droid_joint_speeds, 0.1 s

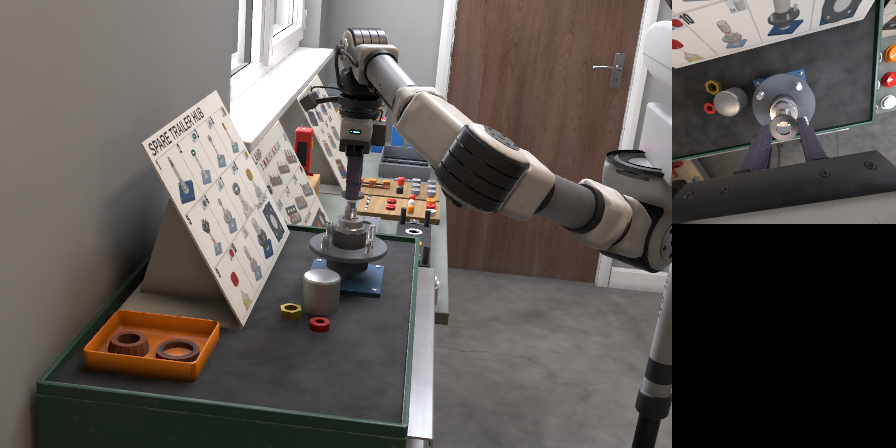R joints -45 109 71 105 66 102 -66, 677 -88 163, 0 0 -100, 1 -100 0, 37. Torso joints 648. Base. Camera 582 1265 567, 8 -94 -33, -99 -11 7

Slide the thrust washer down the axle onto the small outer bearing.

[-0.02, -0.07, 0.08, 0.10, 0.08, -0.09, -0.03, 1.00, 0.001, 0.000, 0.000, 0.00]
